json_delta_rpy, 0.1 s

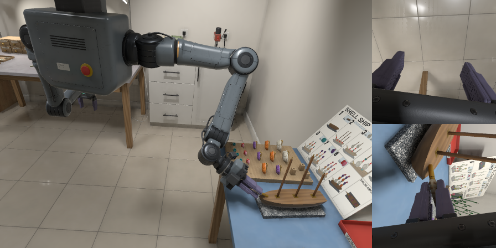R -159 -707 847, -20 -89 -42, 15 -45 88, 12. L 415 370 710, 0 0 -100, 0 100 0, 94. Base. Camera -758 -571 1430, 84 18 -51, 25 -97 6

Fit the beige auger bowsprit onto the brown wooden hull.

{"right": {"grip": 0.30}}
